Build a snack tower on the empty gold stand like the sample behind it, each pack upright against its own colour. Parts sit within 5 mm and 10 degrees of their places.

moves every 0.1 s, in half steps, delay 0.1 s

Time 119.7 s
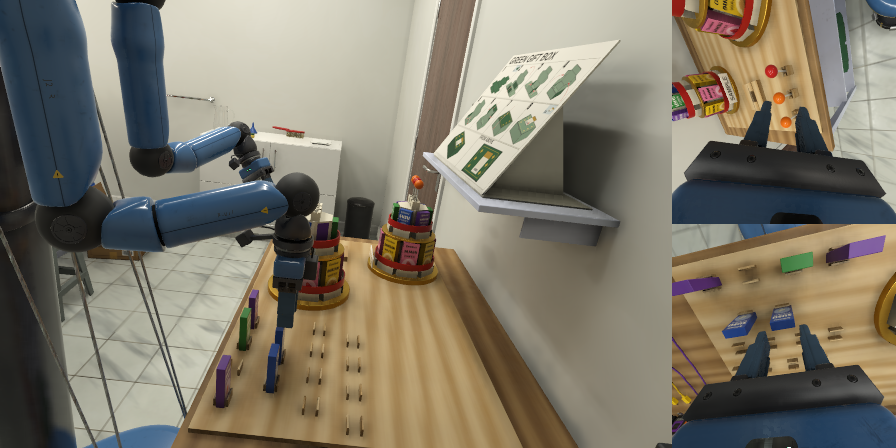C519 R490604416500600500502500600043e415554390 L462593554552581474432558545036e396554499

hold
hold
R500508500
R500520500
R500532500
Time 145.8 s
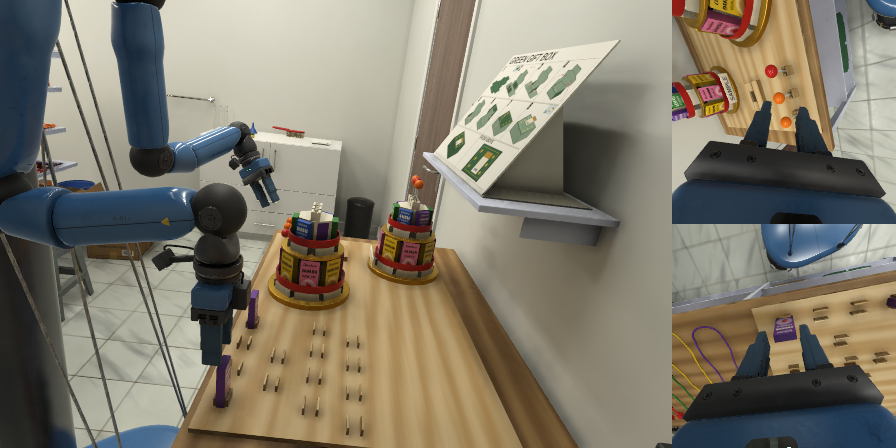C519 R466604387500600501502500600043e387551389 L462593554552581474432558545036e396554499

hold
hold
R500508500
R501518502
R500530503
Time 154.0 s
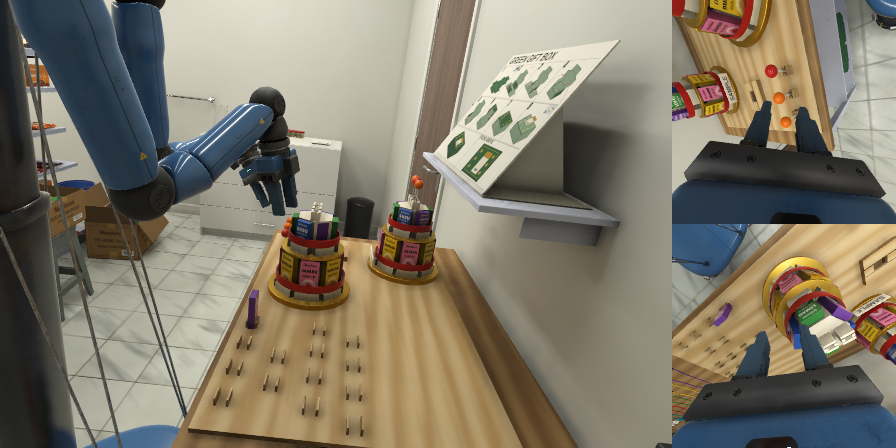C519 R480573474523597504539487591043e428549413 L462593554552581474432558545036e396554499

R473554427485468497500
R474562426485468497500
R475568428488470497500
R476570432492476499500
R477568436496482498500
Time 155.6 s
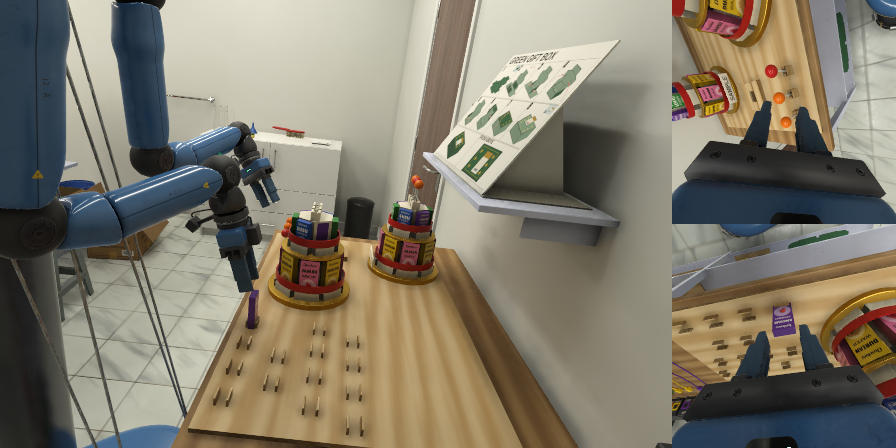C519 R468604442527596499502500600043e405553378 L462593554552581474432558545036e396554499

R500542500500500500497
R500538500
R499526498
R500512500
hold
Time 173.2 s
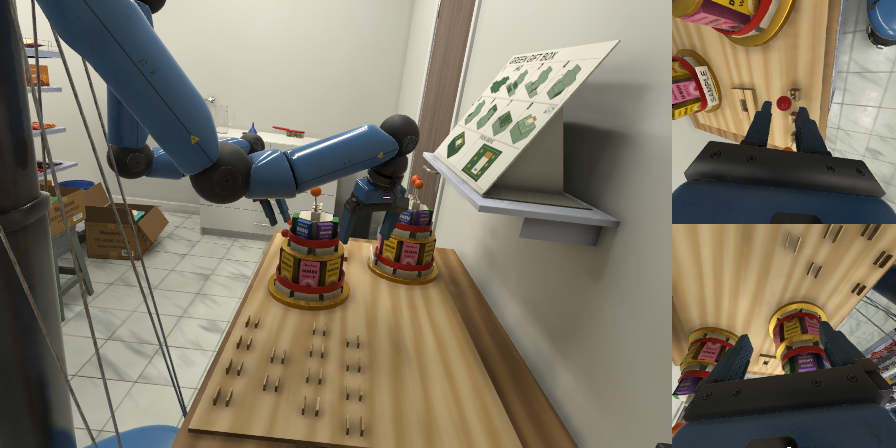C519 R524576455487596523412500452093e461537410 L472602538544590492414544527035e387554489

hold
L499500498
hold
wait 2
L504508499
L512520498
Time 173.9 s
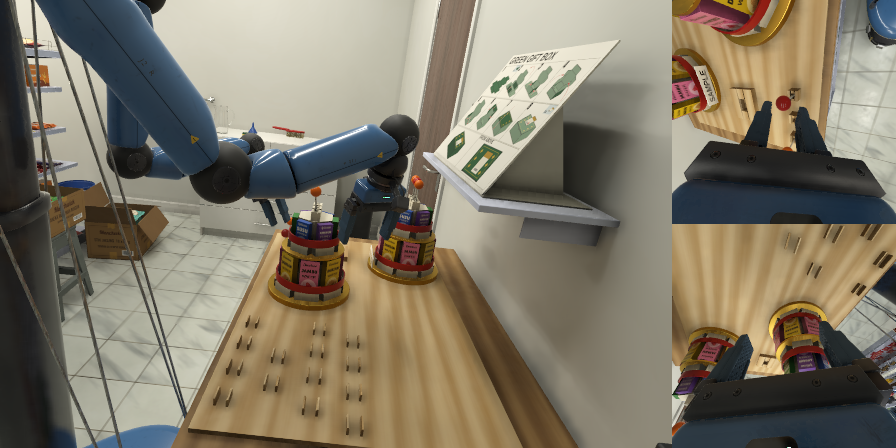C519 R524576455487596523412500452093e461537410 L472603538543590492414544527035e387554489

L516532498
L517538496500500500497
L516532498
L512520498
L504510499502500499497
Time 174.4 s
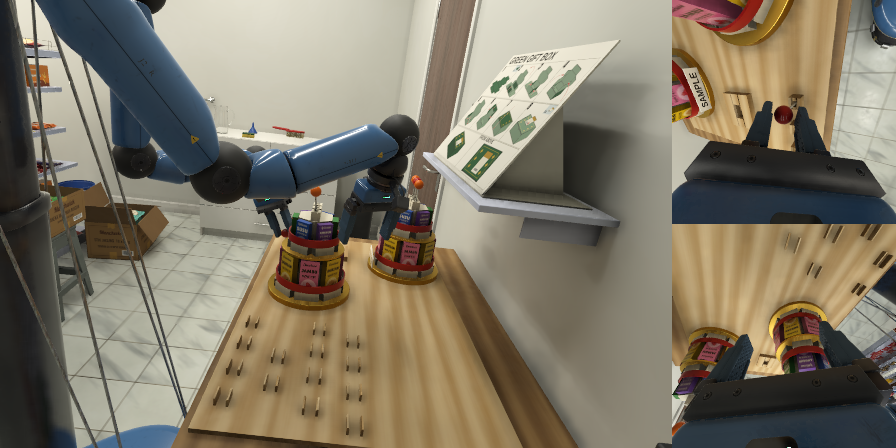C519 R525576455487596523412500452093e461537410 L476611537543590492414544527032e389554491

L502502499502502499497
L499500498500502500497
L500498500500500500497
L500498500500498500497
L500500500500500500497
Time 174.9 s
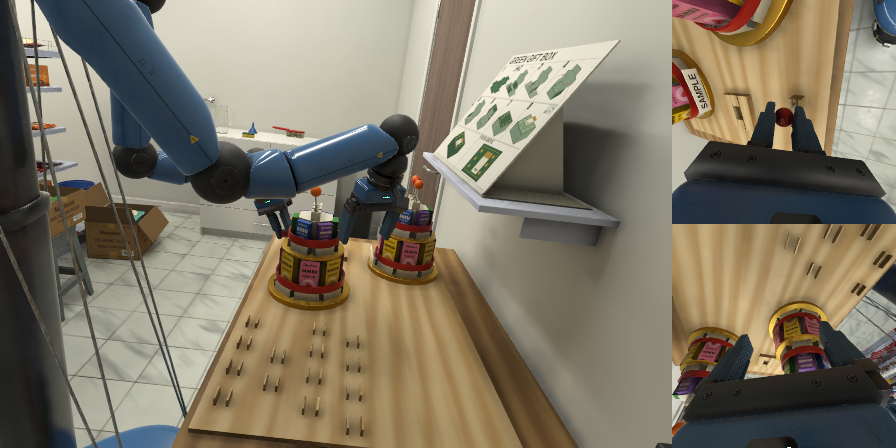C519 R524576455487596523412500452093e461537410 L477611537544590493414544527024e389554491

L500498500500500500497
L500484500
L499466498500500500497
L501444494
L504428486
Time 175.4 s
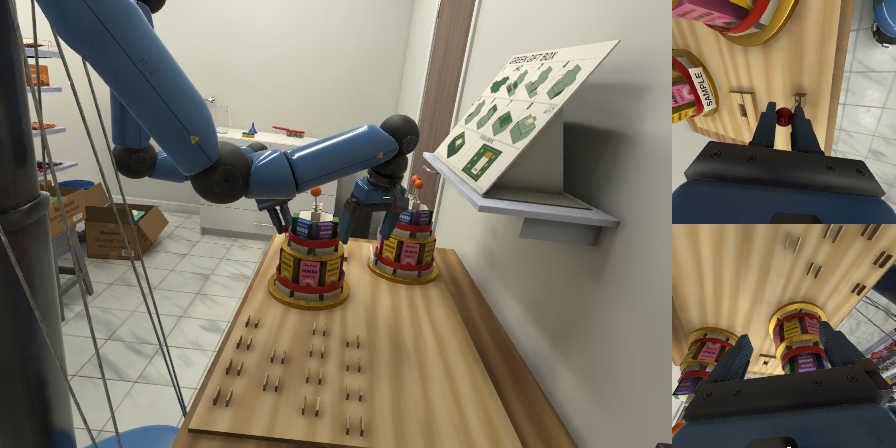C519 R524576455487596523412500452093e461537410 L477604537544590493414544527024e389554491

L511416468498496501500
L514410450498492501500
L517410438499490498500
L520414433499488498500
L522418428497488500500
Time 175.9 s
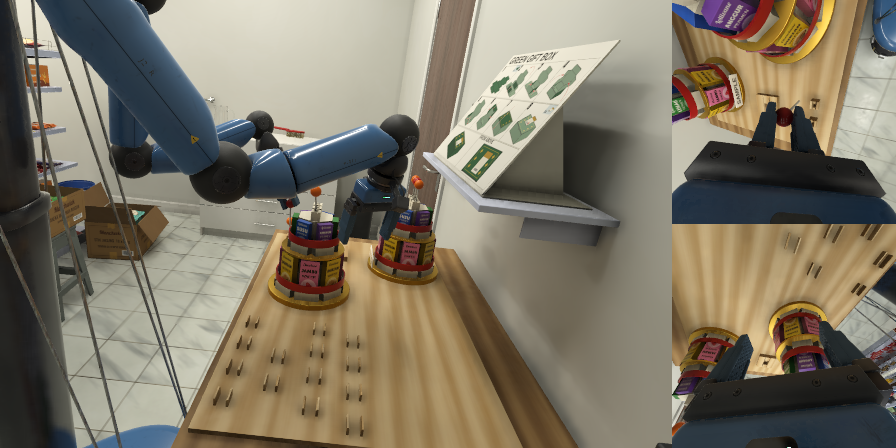C519 R524576455487596523412500452093e461537410 L481580523544590495413544520024e388554492

L524418427497490500500
L524420427497490500500
L525422426497488500500
L528424423497488500500
L534432424497488500500
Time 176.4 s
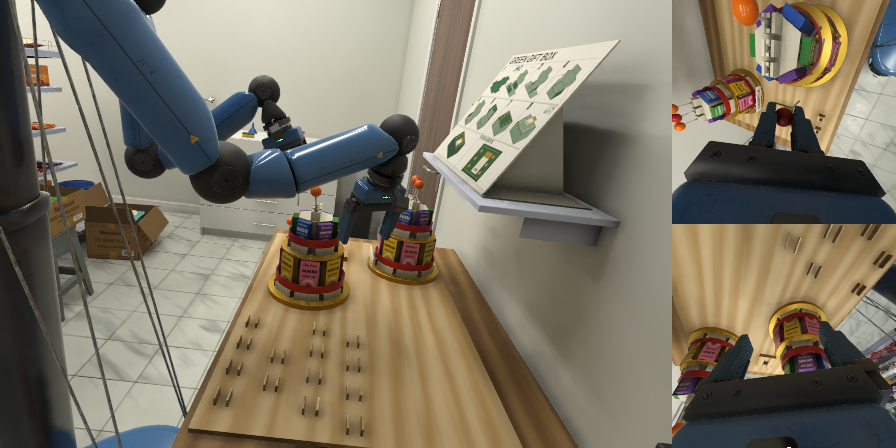C519 R524576455487596523412500452093e461537410 L487558502545589499411545510024e398554495

L542458428497488500500
L547484437497492500500
L541502455498496501500
L529508472
L516506488
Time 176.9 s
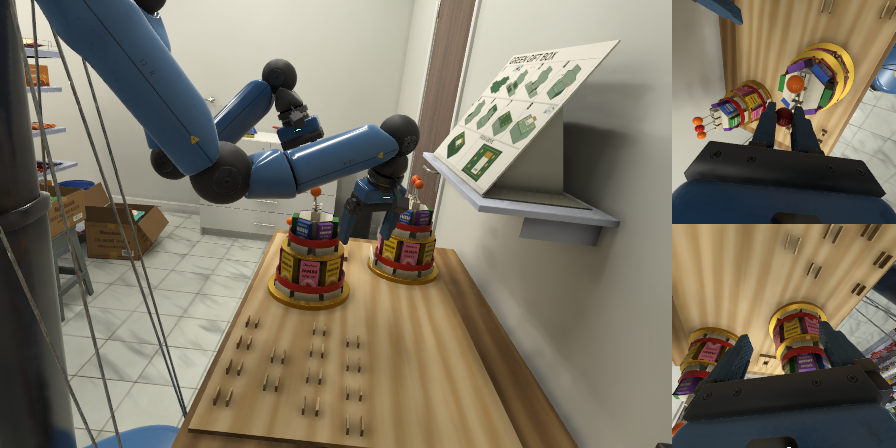C519 R525576454487596523412500452093e461537410 L498554487544590501410544503024e411553493

hold
hold
hold
hold
hold
hold
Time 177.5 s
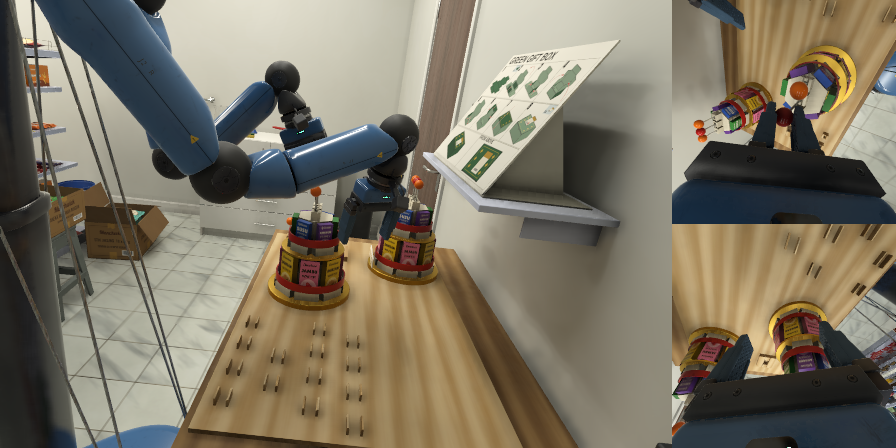C519 R524576455487596523412500452093e461537410 L498554487544590500410544503024e411552493

hold
L499500498
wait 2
L500500500
hold
L500502500
L498510501
L498520501
L498524501
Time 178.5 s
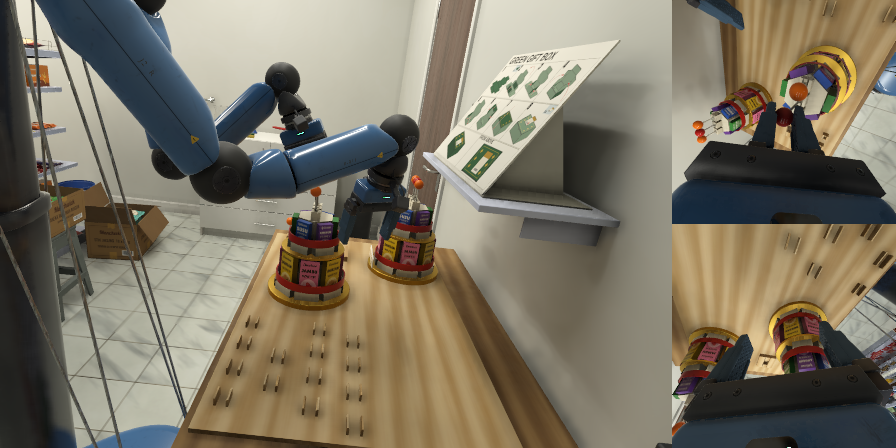C519 R524576455487596523412500452093e461537410 L498556487544590500410544503024e410553493

L498524501
L500524500
L500520500
L500510500
hold
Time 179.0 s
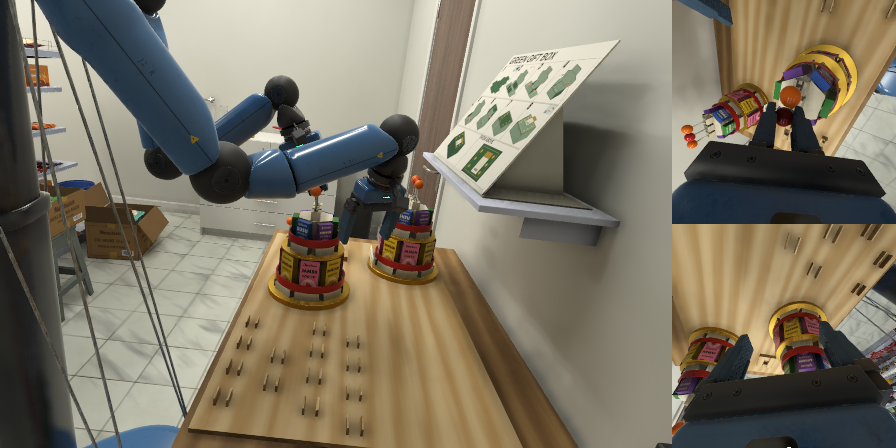C519 R524576455487596523412500452093e461537410 L498562487544590500410544503024e406553493

L500504500500500500500
R500500500
L500504500500500500514
hold
hold
hold
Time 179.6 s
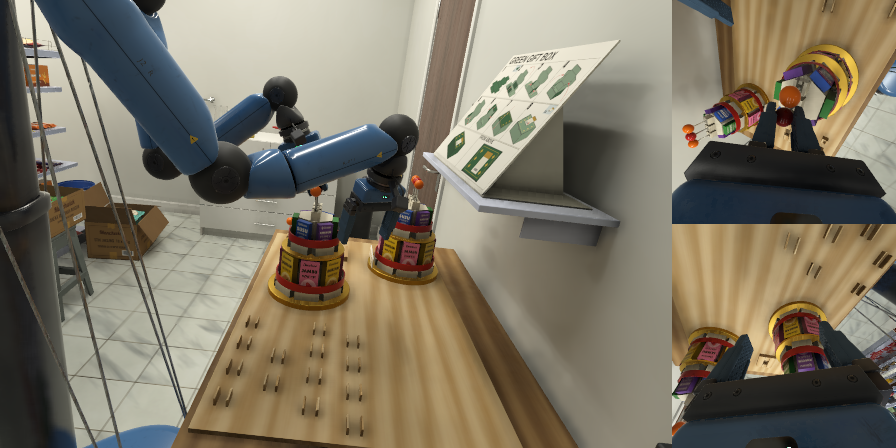C519 R524575455487596523412500452093e461537410 L498562487545589501411545503024e406553493

hold
hold
L497496500
L492484499
L484472500
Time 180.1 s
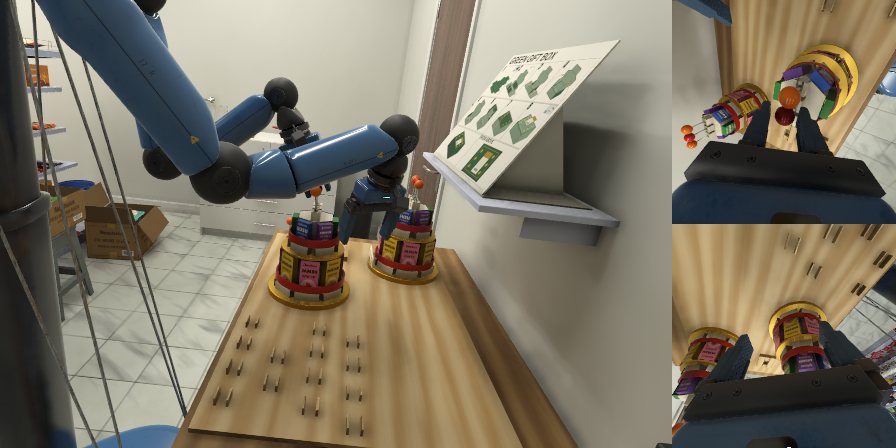C519 R524576455487596523412500452093e461537410 L498562487545589500411545503038e406553493

L477460503
L472454510500500500497
L468472528
L468500549
L468526572
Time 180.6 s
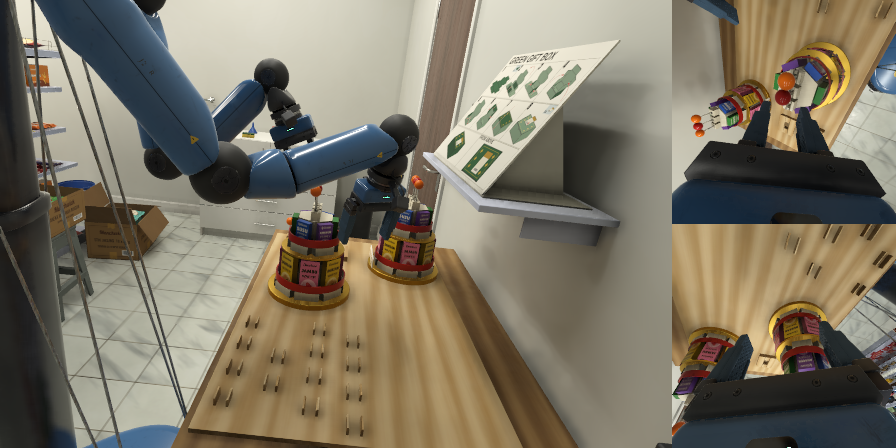C519 R524576454487596523412500452093e461537410 L491553492545589500411545503035e403554494

L469542586
L472552589503500500500
L476556588
L479560589
L480562587
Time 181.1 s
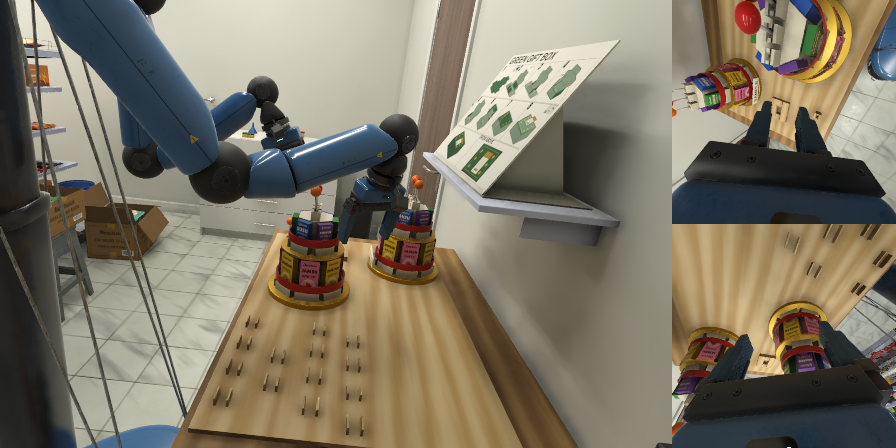C519 R524575455487596523412500452093e461537410 L483566515545589501411545504035e391554494

L480562587
L480560587503498500500
L479562589
L479562589
L480562587
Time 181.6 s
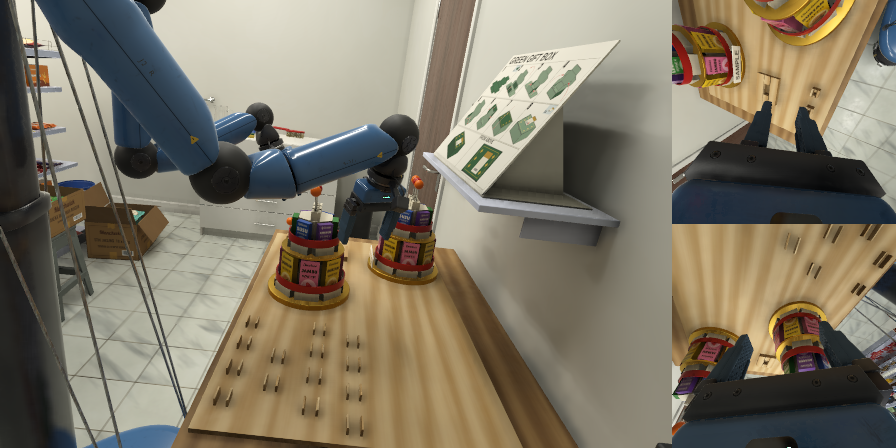C519 R524576455487596523412500452093e461537410 L478583539545589502411545503035e391554493

L482560586503500500500
L482560583
L484556577
L488542556
L492526535
